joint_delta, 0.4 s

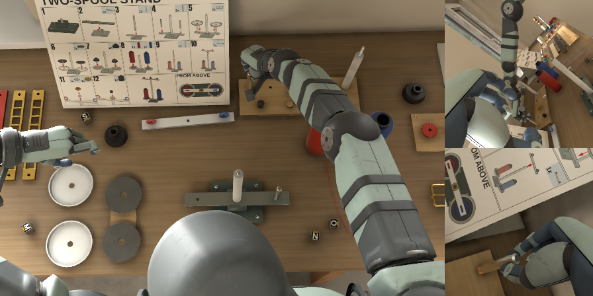R joints 82 -6 16 34 -2 -14 -30, 667 -43 841, -1 1 -100, 87 50 0, 0, tips 13 30 104, 13 48 105, 5 37 60, -9 34 53. L joints 147 44 -30 111 -54 -45 -93, 383 279 1073, 9 -41 -91, -19 89 -42, 28, tips 13 -11 90, 13 -67 91, 5 -36 62, -8 -34 55. Torso joints 827. Base. Camera 77 30 1935, 35 0 -94, -3 -100 -1

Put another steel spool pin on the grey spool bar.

R516502501523501507502499t501513496i502488496m500500495r500501496 L500500500500500500500499t500500500i500499500m500499500r500500499 B500500500
